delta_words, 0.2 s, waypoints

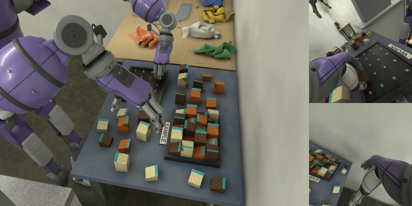R -44 422 379, 0 100 0, 94 0 -34, 96, tips 15 -12 123, 21 106 124, 4 106 125, -13 107 122. L 15 678 856, -2 100 0, 19 0 98, 33, tips 15 -22 124, 24 -70 125, 7 -70 125, -10 -43 56. Base. Camera 730, -1 71 70, 100 1 0

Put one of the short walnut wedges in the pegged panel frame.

R right 0 L left 1 down 6 near 1 close 15t502477494i499511498m500510497r500500500
